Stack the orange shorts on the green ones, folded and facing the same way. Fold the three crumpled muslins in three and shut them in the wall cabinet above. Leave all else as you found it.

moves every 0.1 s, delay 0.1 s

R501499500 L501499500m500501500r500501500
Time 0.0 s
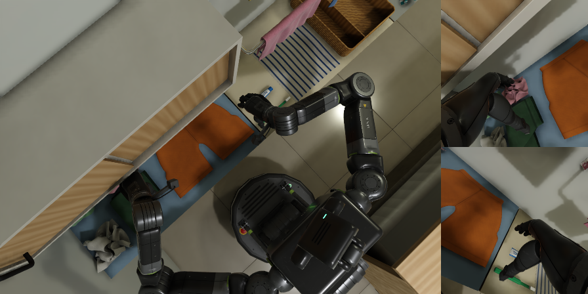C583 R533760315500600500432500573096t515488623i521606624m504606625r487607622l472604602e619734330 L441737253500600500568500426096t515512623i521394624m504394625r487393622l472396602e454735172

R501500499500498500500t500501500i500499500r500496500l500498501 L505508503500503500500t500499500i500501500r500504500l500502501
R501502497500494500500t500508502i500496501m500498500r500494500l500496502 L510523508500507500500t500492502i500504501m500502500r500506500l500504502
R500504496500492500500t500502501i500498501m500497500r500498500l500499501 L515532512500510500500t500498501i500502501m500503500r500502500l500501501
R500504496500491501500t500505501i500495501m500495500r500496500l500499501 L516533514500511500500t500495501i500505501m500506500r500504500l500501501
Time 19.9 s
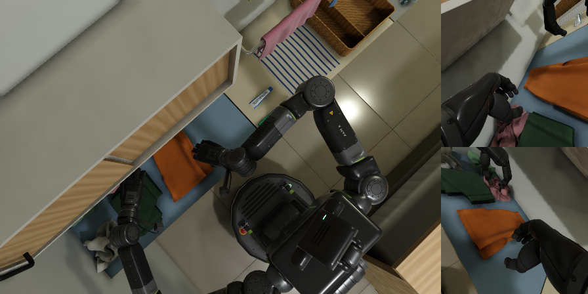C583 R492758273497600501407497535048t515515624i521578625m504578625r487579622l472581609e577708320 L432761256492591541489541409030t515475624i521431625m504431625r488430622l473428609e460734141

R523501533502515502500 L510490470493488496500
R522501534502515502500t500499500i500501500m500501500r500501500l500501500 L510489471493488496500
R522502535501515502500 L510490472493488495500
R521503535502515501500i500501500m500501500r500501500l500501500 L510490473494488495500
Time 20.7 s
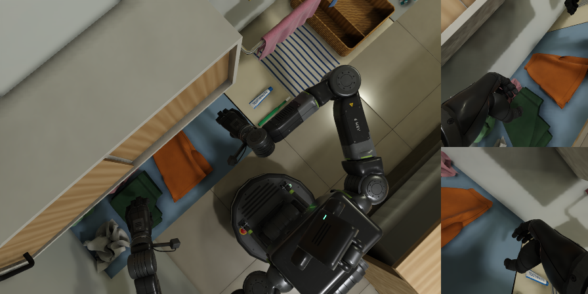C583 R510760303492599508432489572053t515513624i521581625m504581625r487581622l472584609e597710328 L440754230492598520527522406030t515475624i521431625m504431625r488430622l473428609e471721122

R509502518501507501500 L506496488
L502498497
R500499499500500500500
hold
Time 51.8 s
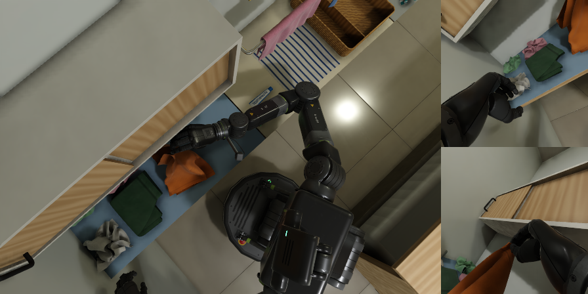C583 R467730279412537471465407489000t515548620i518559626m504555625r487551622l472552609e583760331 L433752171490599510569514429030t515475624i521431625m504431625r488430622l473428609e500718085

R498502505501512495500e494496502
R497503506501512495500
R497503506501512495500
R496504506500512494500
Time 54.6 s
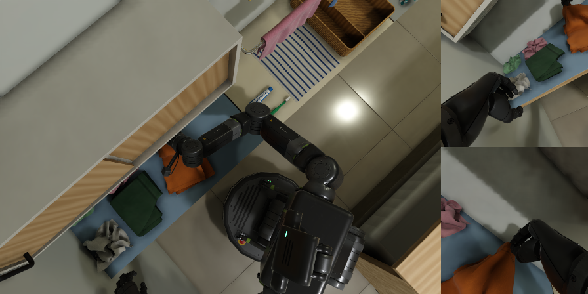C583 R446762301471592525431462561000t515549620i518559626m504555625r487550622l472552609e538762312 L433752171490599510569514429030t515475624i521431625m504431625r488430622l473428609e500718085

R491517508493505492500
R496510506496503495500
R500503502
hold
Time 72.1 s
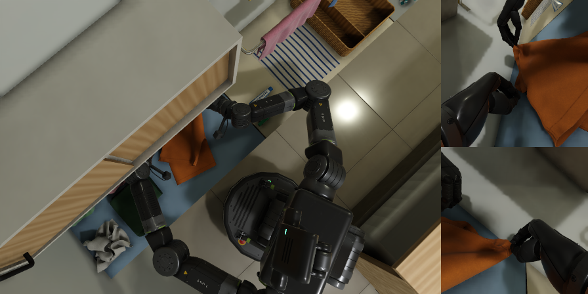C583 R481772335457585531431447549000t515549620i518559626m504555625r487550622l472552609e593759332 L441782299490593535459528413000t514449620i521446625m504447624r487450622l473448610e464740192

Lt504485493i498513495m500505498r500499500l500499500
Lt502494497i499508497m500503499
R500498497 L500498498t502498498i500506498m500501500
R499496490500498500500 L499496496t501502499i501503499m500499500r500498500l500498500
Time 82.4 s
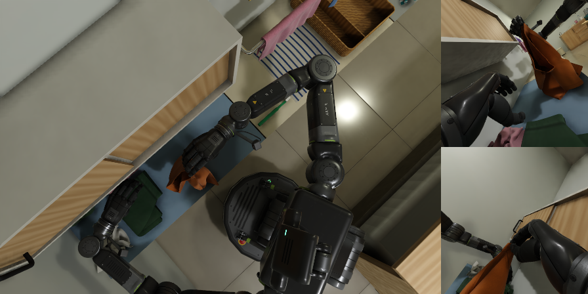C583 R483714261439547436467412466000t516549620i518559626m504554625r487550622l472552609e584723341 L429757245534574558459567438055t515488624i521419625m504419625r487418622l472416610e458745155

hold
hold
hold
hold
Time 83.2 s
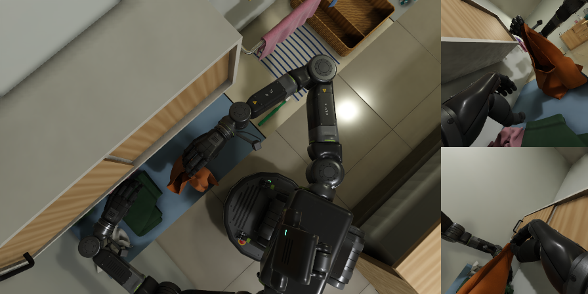C583 R483714261439547436467412466000t516549620i518559626m504554625r487550622l472552609e584723341 L429757245534574558459567438055t515488624i521419625m504419625r487418622l472416610e458745155

hold
hold
hold
hold
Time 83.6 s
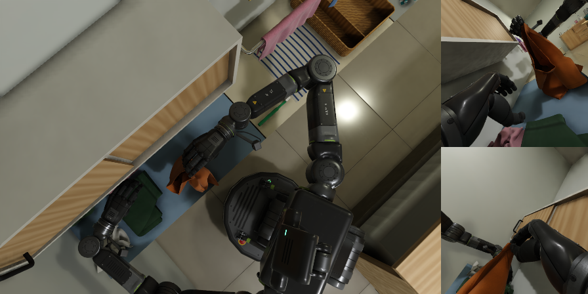C583 R483714261439547436467412466000t516549620i518559626m504554625r487550622l472552609e584723341 L429757245534574558459567438055t515488624i521419625m504419625r487418622l472416610e458745155

hold
hold
hold
hold
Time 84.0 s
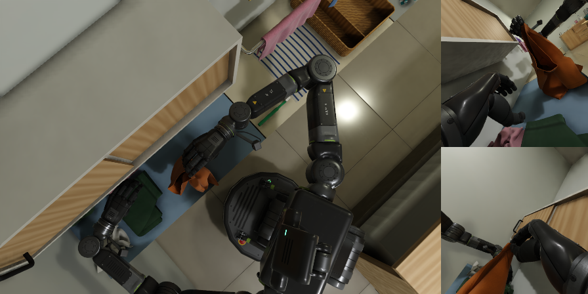C583 R483714261439547436467412466000t516549620i518559626m504554625r487550622l472552609e584723341 L429757245534574558459567438055t515488624i521419625m504419625r487418622l472416610e458745155

hold
hold
hold
hold
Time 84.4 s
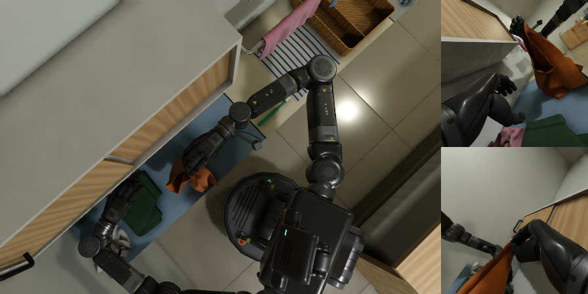C583 R483714261439547436467412466000t516549620i518559626m504554625r487550622l472552609e584723341 L429757245534574558459567438055t515488624i521419625m504419625r487418622l472416610e458745155

L515493491504499499500i500499500m500499500r500499500l500499500
L529487482507498498500t500501500i500498500m500498500r500498500e509515458
L535486478508498498500e513515453
L534487481509498498500t500502500l501499500e515517462
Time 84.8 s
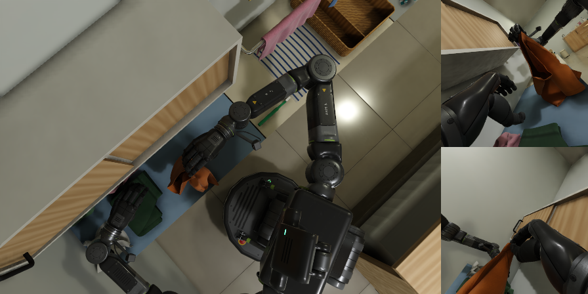C583 R483714261439547436467412466000t516549620i518559626m504554625r487550622l472552609e584724341 L436754240534570563462571441057t515489624i521417625m504417625r487417622l472415610e460749146

L530489486509498497500i500499500r500499500e517519471
L527492489509497497500i500499500m500499500r500499500l500499500e517520478
L524494492509497498500e518522484
L522496495509498498500t500501500i500498500m500498500r500498500l500499500e517524490
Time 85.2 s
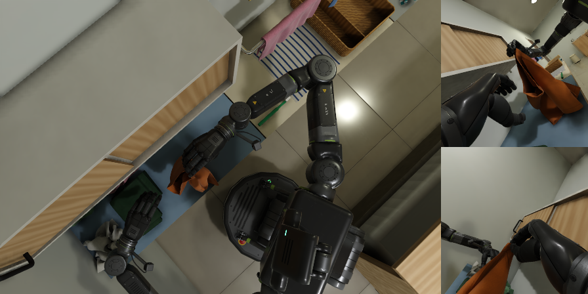C583 R483714261439547436467412466000t516549620i518559626m504554625r487550622l472552609e584724341 L449750235533560573466580450059t515490624i521416625m504416625r487416622l472413610e467756132

L518497499508498497500e515523496
L515499502508498497500i500499500e514521500
L513500505506499499500e511517503
L511501507503499499500e507513506
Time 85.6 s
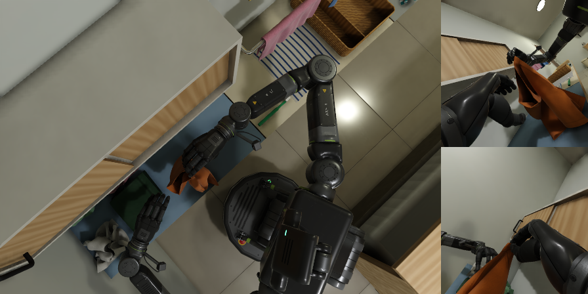C583 R483714261439547436467412466000t516549620i518559626m504554625r487550622l472552609e584724341 L456749235533550580471586458061t515491624i521415625m503415625r487414622l473412610e474765129

L508504510
L507506512
L505509514
L503510515
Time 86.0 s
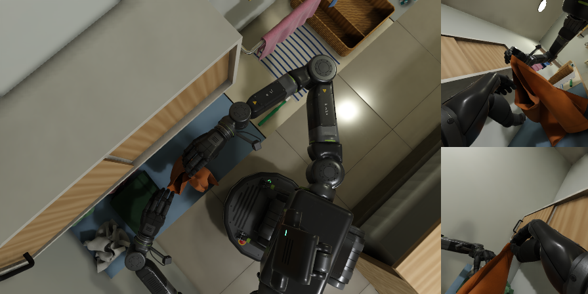C583 R483714261439547436467412466000t516549620i518559626m504554625r487550622l472552609e584724341 L459751240532549581472587459061t515491624i521415625m503415625r487414622l473412610e476770132

L502506510
hold
hold
hold
hold
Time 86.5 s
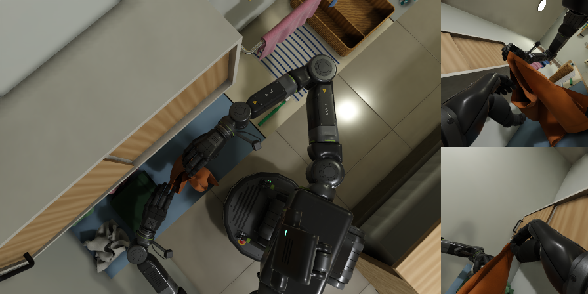C583 R483714261439547436467412466000t516549620i518559626m504554625r487550622l472552609e584724341 L459753243532549581472587459061t515491624i521415625m503415625r487414622l473412610e476771135

hold
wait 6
L501500503t500499500i500502500m501501500r500502500l499499499
L502502507t500498500i500503500m501503500r500503500l500501500
L503502509t500495500m500501500r500506500l500506500
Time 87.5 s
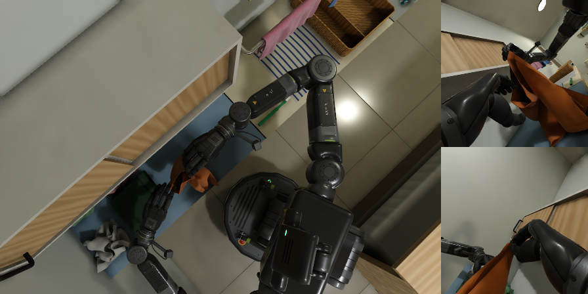C583 R483714261439547436467412466000t516549620i518559626m504554625r487550622l472552609e584724341 L459754244532549581472587459061t515491624i521415625m504415625r487414622l472413609e476772136

L503502509t500497500i500502500m500502500r500502500l500502500
L503501508t500497500i500502500r500505500l500505500
L503501508t500493500i500505500m500503500r500505500l500505500
L503501508t500500501i500501500m500501500r500502500l500502500
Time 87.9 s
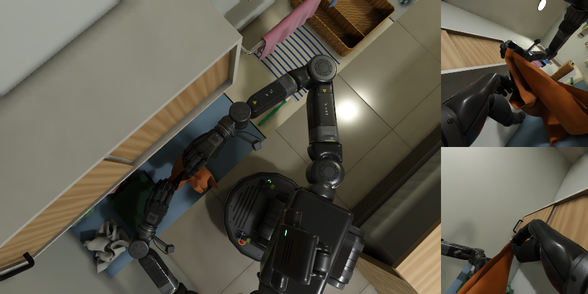C583 R483714261439547436467412466000t516549620i518559626m504554625r487550622l472552609e584724341 L460755248532549581472587459055t515487624i521418625m504417625r487419622l472417609e476773139

L503501508t500495500i500503500m500502500r500503500l500503500
L501501505t500502500i500500501m500502500r500498500l500498500
Li500500501
L501499499i500499500
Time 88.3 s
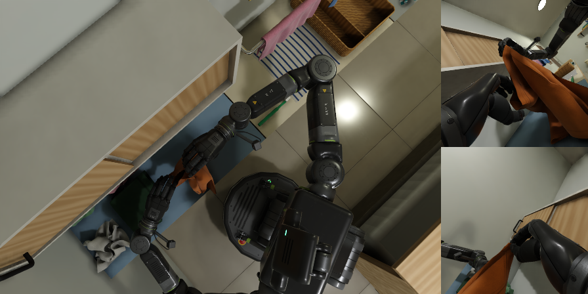C583 R483714261439547436467412466000t516549620i518559626m504554625r487550622l472552609e584724341 L461756251532549581472587459048t515483624i521421625m504420625r487423622l472421610e475773142

Lt500497500i500504500m500503500r500504500l500502500
Lt500495500i500506500m500505500r500505500l500503500
Lt500495500i500506500m500505500r500505500l500504500
Lt500496500i500507500m500505500r500506500l500503500
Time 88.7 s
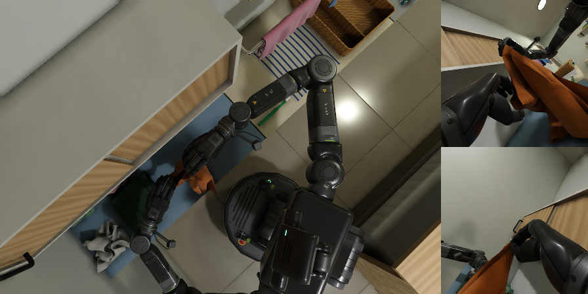C583 R483714261439547436467412466000t516549620i518559626m504554625r487550622l472552609e584724341 L461756251532549581472587459044t515483624i521424626m504423625r487424622l472421610e475773141

Lt500496500i500507500m500505500r500506500l500504500
Lt500496500i500507500m500505500r500506500l500504500
Lt500496500i500507500m500505500r500506500l500504500
Lt500496500i500507500m500506500r500506500l500504500
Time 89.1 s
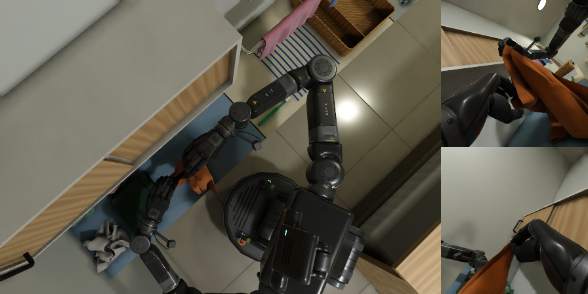C583 R483714261439547436467412466000t516549620i518559626m504554625r487550622l472552609e584724341 L461756251532549581472587459032t515478624i521433626m504429626r487431622l472425610e475773141

Lt500495500i500507500m500506500r500506500l500505500
Lt500495500i500507500m500506500r500506500l500505500
Lt500495500i500507500m500506500r500506500l500506500
Lt500495500i500508500m500506500r500506500l500506500
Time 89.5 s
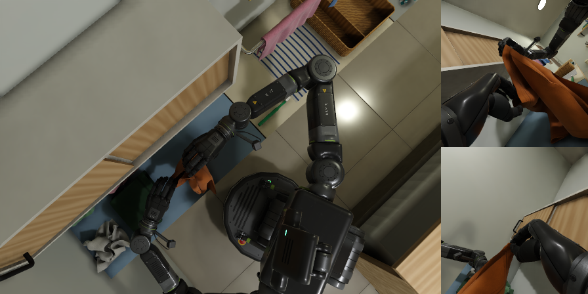C583 R483714261439547436467412466000t516549620i518559626m504554625r487550622l472552609e584724341 L461756251532549581472587459020t515473625i521440626m504435626r487438622l472430610e475773141

Lt500495500i500508499m500506500r500506500l500506500
Lt500495500i500507498m500506499r500506500l501506500
Lt500494500m500506500r500506499l501506500
Lt500494500m500506500r500506499l500506500
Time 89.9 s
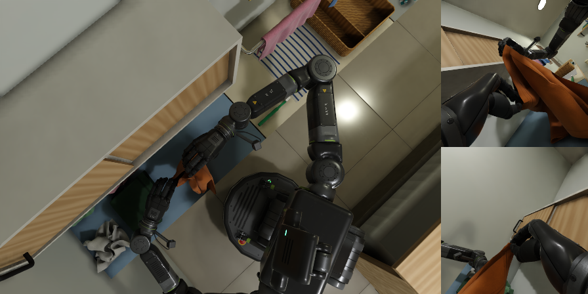C583 R483714261439547436467412466000t516549620i518559626m504554625r487550622l472552609e584724341 L461756251532549581472587459004t515466625i521452625m504444626r487447622l472439610e475773141

Lt500493500m500505500l500506500
Lt500492499m500506499l500506500
Lt500490499l500506499
Lt500490499
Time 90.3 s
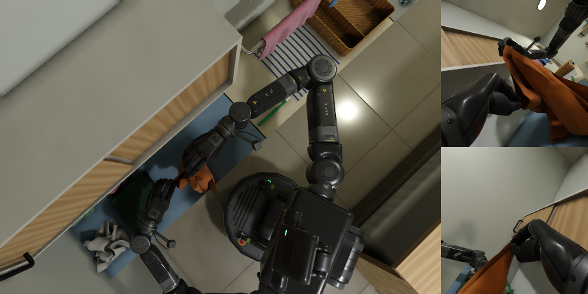C583 R483714261439547436467412466000t516549620i518559626m504554625r487550622l472552609e584724341 L461756251532549581472587459000t515463626i521454624m504451626r487452621l472447610e475773141

Li500501500m499500500
Lt502483493i499507497m500504498
Lt504471488i498513494m501508496
Lt505464483i498519491m502510495
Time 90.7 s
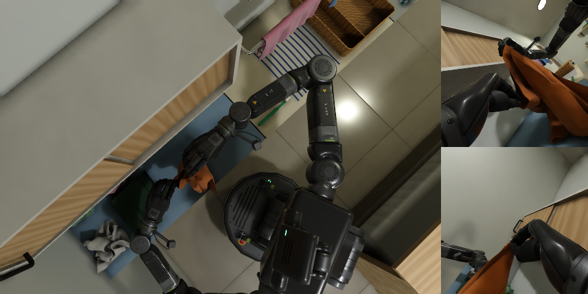C583 R483714261439547436467412466000t516549620i518559626m504554625r487550622l472552609e584724341 L461756251532549581472587459000t514459626i521450625m503452626r487453621l472451609e475773141

Lt505467484
Li494515492
Li496518491
Li496519491
hold
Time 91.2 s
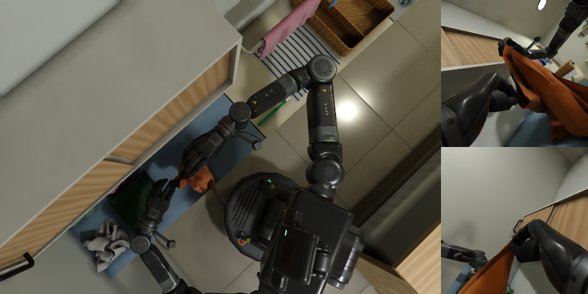C583 R483714261439547436467412466000t516549620i518559626m504554625r487550622l472552609e584724341 L461756251532549581472587459000t515451624i523451625m507453625r487453621l472451609e475773141

L500498498t503473486i496518492
L495497494497499495500t502482491i497512495m498505497r500498501l500498501e496493494
L489495490494498490500t501495497i498505498m497500499r500497500l500497500
L486494489492497488500t500510500i499493500m498492500r500490500l500491500
L488495489492497488500t501506501i499495501m499496500r500497500l500497500
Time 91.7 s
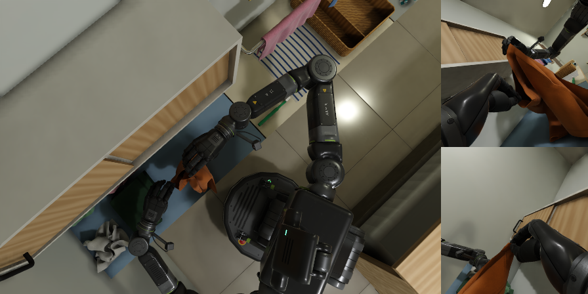C583 R483714261439547436467412466000t516549620i518559626m504554625r487550622l472552609e584724341 L459755249535550579478587455000t514452623i522451625m505453625r487451622l472449609e474771139

L489494490492496488500t501511502i500492501m500493501r500494500l500494500
L490495491492496487500t501510503i500497500r500499500l501498500
L491494492492497487500t500514502i500491500m500490501r500493500l501493500
L492494493492497488500t500504500i499500499m500497500r500499500l500499500
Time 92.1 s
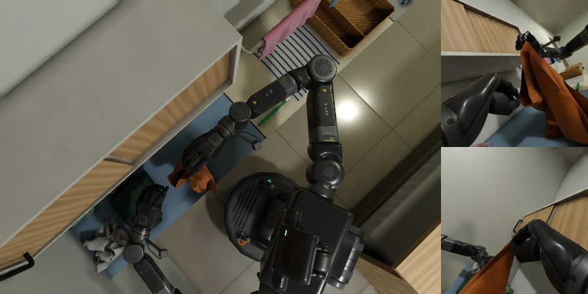C583 R483714261439547436467412466000t516549620i518559626m504554625r487550622l472552609e584724341 L454753245540552575497583444000t515460624i522444626m504446625r487444621l472442609e473767135

L493494494492497488500t500506500i499495500m500493501r500494500l500494500
L494495495492497488500t500502500i499500499m500497500r500498500l500498500e494485490
L494495496492496488500t500507500i500493500m500492500r500492500l500493500e494484491
L494495496492496488500t500502500i500498500m500498500r500498500l500498500
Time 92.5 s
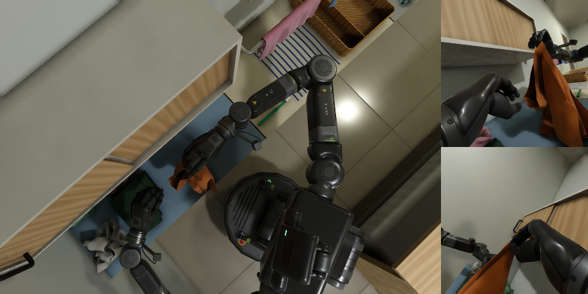C583 R483714261439547436467412466000t516549620i518559626m504554625r487550622l472552609e584724341 L450751243547553571514574435013t515467624i521439625m504439625r487439621l473437609e470761131

L494495496492497488500t500506500i500494500m500494500r501494500l500494500
L495495496492497488500t500503500i500498500m500498500r501498500l500498500
L495495496491496487500t500508500i500493500m500493500r500493500l500493500
L495495497491496488500t500502500i500498500m500498500r500498500l500498500
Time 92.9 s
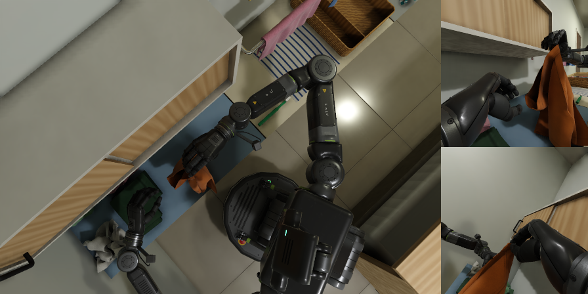C583 R483714261439547436467412466000t516549620i518559626m504554625r487550622l472552609e584724341 L448750241552552567528564428022t515471624i521435625m504434625r488434621l473432609e469756128

L496495497492497488500t500506500i500494500m500494500r500494500l500494500
L496495498492497488500t500502500i500498500m500498500r500498500l500498500
L497495499492497488500t500507500i500493500m500493500r500493500l500493500
L497495499492496488500t500502500i500498500m500498500r500498500l500498500
